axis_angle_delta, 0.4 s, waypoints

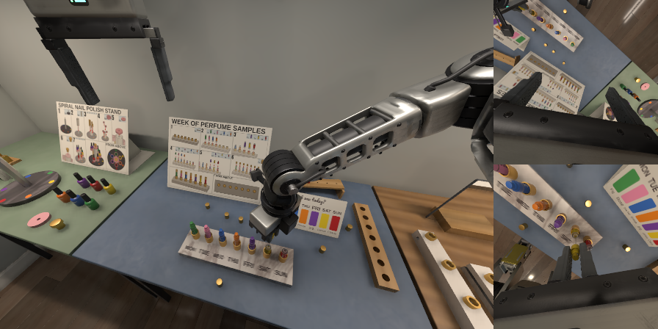R 314 -106 151, 0 0 -100, 53 -85 0, 15. L 431 130 462, 0 0 -100, 0 100 0, 110. Base. Camera 124 -13 548, 76 -12 -64, -16 -99 0

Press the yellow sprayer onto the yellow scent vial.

right position: 0.0 0.0 -3.5; gripper: 0.0
left position: 0.0 0.0 0.0
base: 0.0 0.0 0.0
